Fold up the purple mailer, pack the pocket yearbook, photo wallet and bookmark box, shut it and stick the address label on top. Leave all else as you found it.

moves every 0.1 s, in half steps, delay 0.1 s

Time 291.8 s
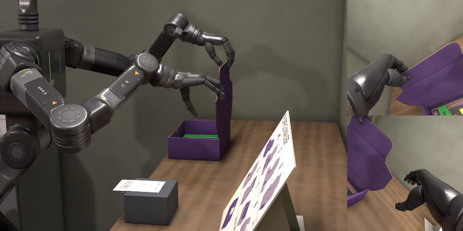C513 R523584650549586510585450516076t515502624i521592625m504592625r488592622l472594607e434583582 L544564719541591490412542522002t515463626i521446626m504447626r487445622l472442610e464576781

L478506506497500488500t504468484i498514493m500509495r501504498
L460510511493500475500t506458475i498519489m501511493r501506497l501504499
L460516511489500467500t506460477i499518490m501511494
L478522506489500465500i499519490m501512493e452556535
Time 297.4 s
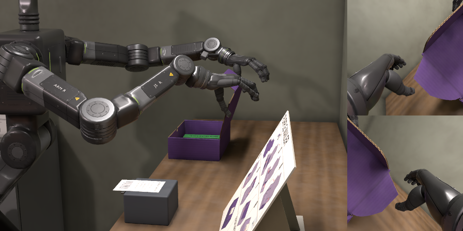C513 R549587658549587509585450516076t515502624i521592625m504592625r488592622l472594607e449583599 L572586746539587468433550555077t515499624i521407626m504407625r488408622l473408608e463565789

R485492524 L475494480
R469490519 L462490497
R463488517 L457488501e475496541
R463490517 L460490501e479494536
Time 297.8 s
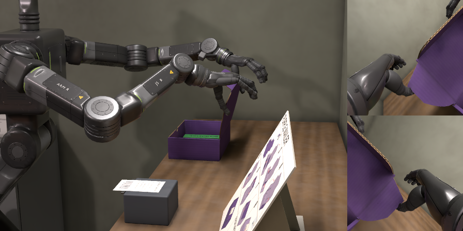C513 R548586663549587509585450515077t512501624i521592625m504592625r488592622l472594607e450582602 L568586741538587469433550555077t513500624i521407626m504407625r488408622l473408608e461565793

R465492517t506502501 L464490499t504498500e480494530
R469492519t507502501 L466492495500502500500e482498524
R470492525502498501500t509503501 L464492489t506497501e484496523
R472494529500496503500t510504501 L463494483500504503500t508496501e487494518
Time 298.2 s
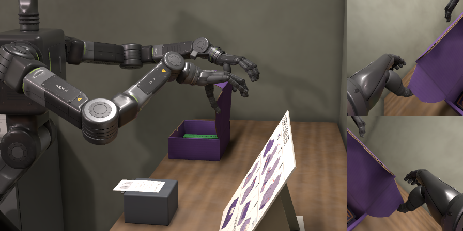C513 R541585666549587508585450516079t510499624i521592625m504592625r488592622l472594607e449583601 L561585742539587469434550556078t510501623i521407626m504407625r488408622l473408608e456564800

R471494536501494506500t512505501 L461494479501506506500t510496502
R475494538501492506500t512506501 L462494475501508506500t511495502
R476498537501490506500t509505501 L462498475504510505500t510495501
R481500536499486509500 L467500471507514508500
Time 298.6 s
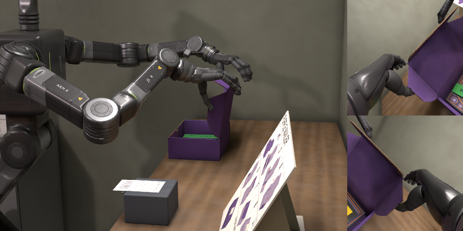C513 R536584672547588510586452519076t516501624i521592625m504592625r488592622l472594607e450583602 L554584740536588468435548559077t514500624i521407626m504407625r488408622l473407608e453563803

R491502536496480512500 L475502467510520510500
R500502534494474515500t503501500 L482502460512526511500t503497500
R502502534495472516500t502501500 L484502461512528511500t502498500
R499504536494472518500t501501500 L483502463515528511500t501497500
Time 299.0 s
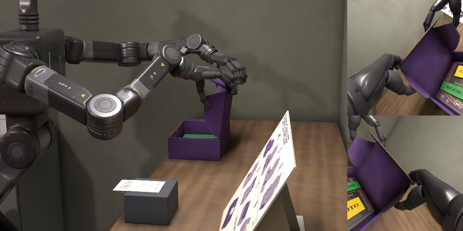C513 R534585679538592513586460532075t519503625i521593625m504592625r488592622l472594607e453581605 L549585735526592470441540570076t518498624i521407626m504407625r488408622l473407608e455563801

R496506539493474517500t500502500 L480504463516528512500
R487508535493476512500t499503500i501498500 L474508471511526508500t500496501
R473514527498476503500t499503500 L465512484505524504500
R458520517502478497500t498504500 L456516500497520498500t499494501i501501500
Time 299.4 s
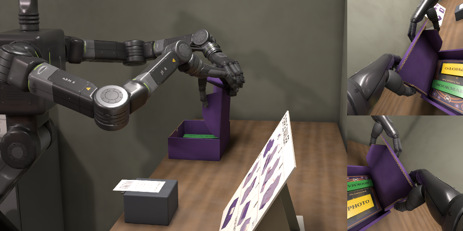C513 R534586686525596515583471548078t518500624i520593625m504592625r488592622l472594607e456576609 L545587728514596475452529583078t518500624i521407625m504407625r488408622l473407608e460561795

R452524515504480495500t499505501i502498501 L452522505495518496500t499494501i501501500
R453530513504484495500t499505501e478524476 L454528506492518497500t499495500
R457534511504484495500 L458530507492516497500i501502500
R460540511504486495500i502496501 L461536506494516498500
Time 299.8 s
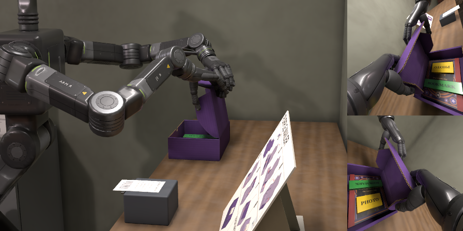C513 R526589689526594521575467558078t515500624i520595625m504592625r488592622l472594607e453580605 L536590729513595470464533587076t515498625i521407625m504407625r488408622l473407608e456565799

R463542510501486498500i502496500 L464538509496514499500
R466540510500486500500i501496500 L467538508497514500500t501498500e485514514
R468540506498488503500i501496500 L470538508502512501500
R469544505494490505500 L471538506506512502500
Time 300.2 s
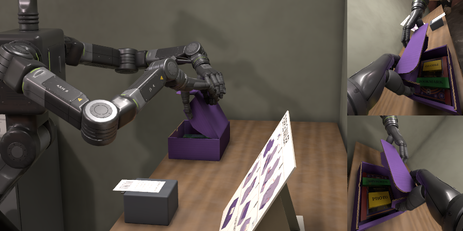C513 R519596692526593525568464564077t515501625i522593625m504592625r488592622l472594607e449585602 L529597731511593466472536589075t515497624i521407625m504407625r488408622l473407608e451570803

R472544504491490509500i500496501 L472540504510510503500
R478538499491492509500t500504500 L480534507510506503500i500502501
R485524489 L492518511t500498501
R490510483 L499506514504502501500i500503501
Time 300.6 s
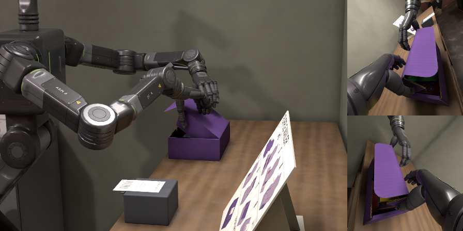C513 R514604693521595523565469570077t515501625i522593625m504592625r488592622l472594607e447587601 L524605733508595470478531592076t515498624i521407625m504407625r488408622l473407608e450571805

hold
Ri499494501 Lt500501500
Lt500502499i500504500
Ri499493501
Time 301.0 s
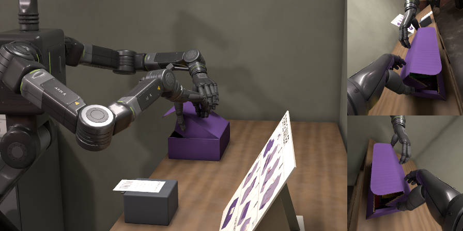C513 R513606691520595522565470570075t515503624i521594625m504592625r488592622l472594607e446587599 L524606735507596472479529593075t515497625i521407626m504407625r488408622l473407608e450571805

Rt501501500 L497496500502498501500
L492482507509490504500t500501500
Ri500494500 L489466515520482507500
Rt501500500i500494500 L485456517529476508500
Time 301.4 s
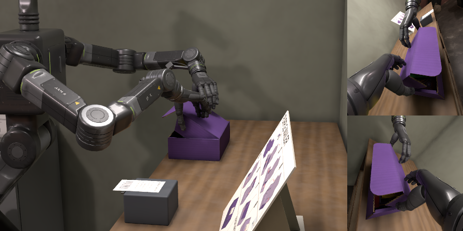C513 R513606691520595522565470570075t515503624i521593626m504592625r488592622l472594607e446587599 L524604736506597476474525593075t515499624i521410625m504407625r488408622l473407608e449570805

L482456511529474508500i500498500
L477460501525470510500
L474466491517466510500
Rt500499500 L472470484515464511500
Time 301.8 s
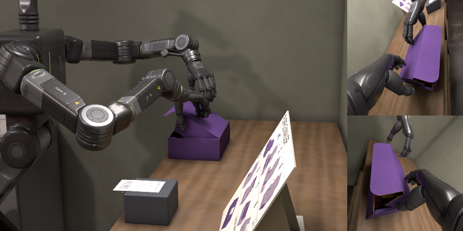C513 R513606691520595522565470570075t515502624i521592625m504592625r488592622l472594607e446587599 L520597739502600494456506589076t515499624i521409626m504407625r488408622l473407608e449561809

L470470483516464509500
L471470482516464509500e507464498
L472474477515464511500
L479484467510462510500
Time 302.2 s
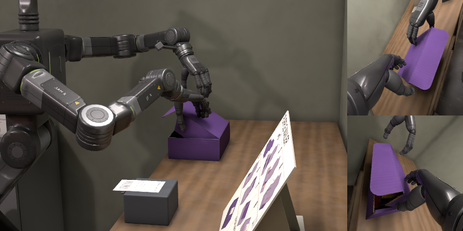C513 R513606691520595522565470570075t515502624i521592625m504592625r488592622l472594607e446587599 L515592736496600504435495576076t515499624i521408626m504407625r488408622l473407608e449555809

L484498454509462509500
L487506446507460508500
L488506445506460509500
L489506447504460508500
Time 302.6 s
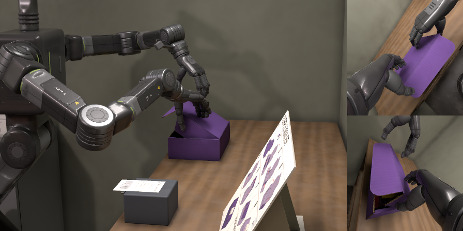C513 R513606691520595522565470570076t515502624i521592625m504592625r488592622l472594607e446587600 L512591728489599508418486555076t515499624i521408626m504407625r488408622l473407608e454552804

Ri501495500 L489508447504464508500
L494514461504476505500
Ri501496500 L499522477
Ri500496501 L504528491
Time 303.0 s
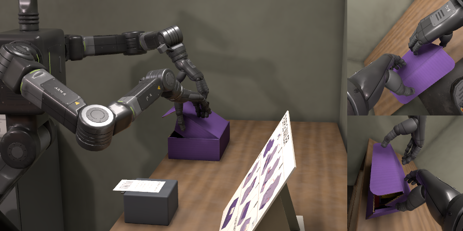C513 R513606691520595522565470570076t515502624i521592625m504592625r488592622l472594607e446587600 L511594719482598507409481537076t515499624i521408626m504407625r488408622l473407608e460551796

L506528495500500500500
L504518495
hold
hold
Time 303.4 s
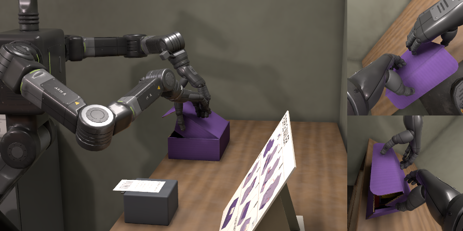C513 R513606691520595522565470570076t515502624i521592626m504592625r488592622l472594607e446587599 L512599718482598507409481537076t515499624i521408626m504407625r488408622l473407608e461554794

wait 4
Ri500496500
L498496499
hold
hold
hold
L497502498498500493500t500495500i500504500m500505500r500504500l500505501e495500506
L496504499493500485500t500489500i500510500m500510500r500510500e488504516
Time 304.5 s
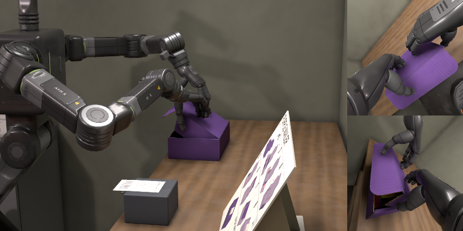C513 R513606691520595522565470570076t515502624i521592625m504592625r488592622l472594607e446587599 L512599718482598507409481537076t515499624i521408626m504407625r488408622l473407608e461554794

L496508502493500480500t500492500i500505500m500508500r500507500l500504501
L496508502491500479500i500501500m500498499r500502500l499499499
L497510500493500480500
L499510502493500480500t500491500i500503500m500501500r500503500l499500499
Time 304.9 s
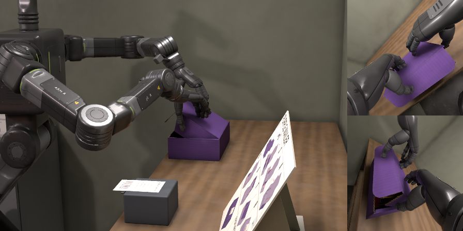C513 R513606691520595522565470570075t515502624i521592625m504592625r488592622l472594607e446587599 L512600718495600502407495537065t515493624i521414626m504413625r488415622l474416610e459555798

Ri500497501 L499510502493500480500r500505500l499501499
R496494495 L499508502493500480500l499501499
R492470477i500499500 L499506502493500480500t500492500i500503500m500503500r500504500l499500498
R488446452500502500500 L499508502491500479500i500503500m500503500l499500498
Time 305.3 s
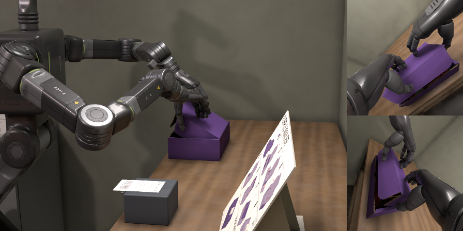C513 R512605690520596522565470570074t515502624i521589626m504592625r488592622l472594607e446587599 L512602718509600497408509537058t515489624i521417626m504415625r488419622l474420611e455558802

R484448441499506502500i500502499 L494514501493498480500l499500498
R487474461499506502500i500503500 Lm500501500
Ri500503500 L498508499499500494500
Lt501493500i500504500m500503500r500504500l500503500
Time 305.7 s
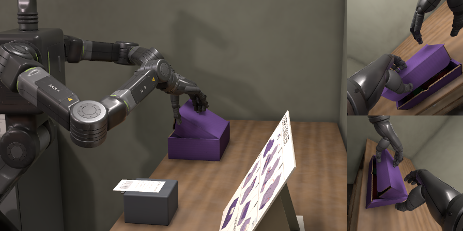C513 R510598682520596521567471568075t515502624i521591625m504592625r488592622l472594607e443583593 L512603718519598493409520536053t515487624i521419626m504418625r488421622l473419609e452562805

hold
hold
L498498499t500494499
hold
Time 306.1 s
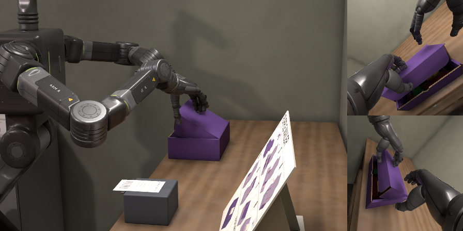C513 R510598682520596521567471568076t515502624i521592626m504592625r488592622l472594607e443583593 L512603718520598493409521537049t515485624i521421626m504421625r488424622l473422609e452562805

Lt500492499i500504499m500502499r500501500l500501500
Lr500502500l500502500
Lm500502500
hold
R497498498
R489492475500506500500 L494510501499500492500t501495500i500502500
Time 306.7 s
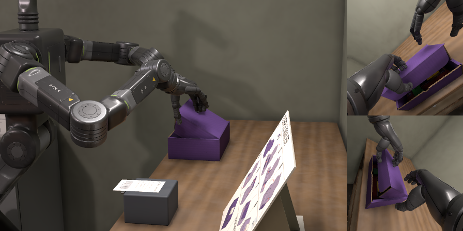C513 R510598682520596521567471568076t515502624i521592626m504592625r488592622l472594607e444583593 L512603718520598493409521536047t515484624i521422625m504422625r488426622l473424609e452562805

R480484446499514502500 L489526505496500482500t501496500
R468478418496520502500 L484538505494500474500t501497500i500501500m499500500
R462476406495524504500 L482542504492500470500t500497500
R473482428498518503500 L488532503493500475500t499498500i499500500m500499500
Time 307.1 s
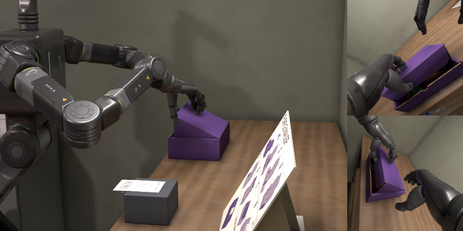C513 R507596673521596518572472563076t515502624i521592626m504592625r488592622l472594607e439582586 L511607719530595490412531536048t515485624i521422625m504422625r488426622l473424609e448566807

R488492466499510502500 L493518502
hold
Lt500498500i500501500
hold
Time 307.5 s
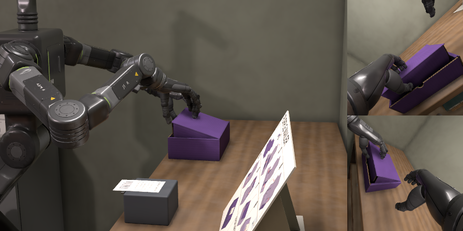C513 R503594663521596515578474557076t515502624i521592626m504592625r488592622l472594607e433580580 L509610719540591488416541535049t515485624i521421625m504421625r488426622l473424609e445572809

hold
L505498504503498510500t500498500
L507496508505496521500t500499500i500501500
L509494511506494526500t499500500i500499500
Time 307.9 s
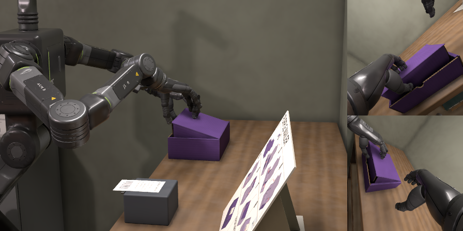C513 R503594664521597515578474557076t515502624i521592626m504592625r488592622l472594607e434580580 L509611719538592488415540535050t515486625i521421625m504421625r488426622l473424609e445571809

L505494511504494528500t500499500i500499500m500499500r500499500l500499500
L503494510507496528500t499500500i500498500r500497500l500497500
L498496506509498529500t500501500i500497500m500499500r500497500l500496500e523468485
L498496503510500527500t500504500i500495500m500497500r500495500l500494500
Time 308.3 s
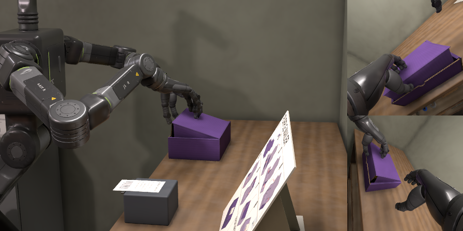C513 R504594663521597515578474557076t515502624i521592626m504592625r488592622l472594607e434580580 L510609721521597492408523533054t515488625i521419625m504418625r488425622l473423609e449566807

L496496502510500527500t500506500i500493500m499495500r500488500l500490500
L494498501510500530500i500495500m499495500
L494504501510500530500m499496500
L497510500510500527500l500498499
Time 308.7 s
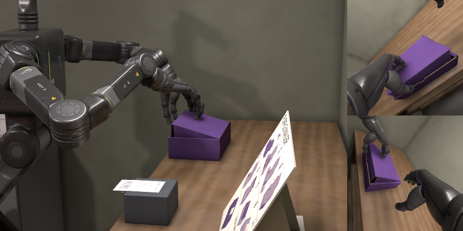C513 R504594664521597515578474557076t515502624i521592626m504592625r488592622l472594607e434580580 L509609721503600499406503534066t515493625i521413625m504412625r488414622l473412610e453561804

L497514500510500524500i500501500m500499501
L497522500507500518500
L496528499503500512500t500499500m500500501
L494522501502500507500m500501501
